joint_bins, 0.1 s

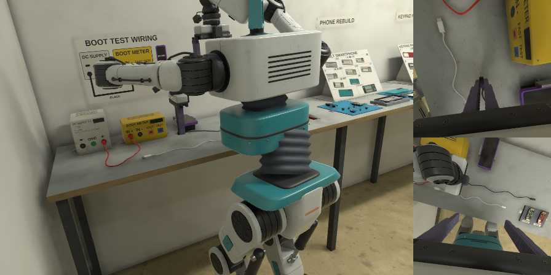R joints 125 12 -83 100 -54 97 -88, 305 9 299, 0 0 -100, 0 -100 0, 128. L joints 92 35 -96 108 89 -84 153, 426 123 50, 1 0 -100, 99 -17 1, 11. Torso joints 326. Base. Camera -615 603 424, 81 -47 -34, -52 -85 -8

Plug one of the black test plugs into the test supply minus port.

128 128 128 128 128 128 128 255 129 141 129 127 129 126 94 0 128 128 128 128
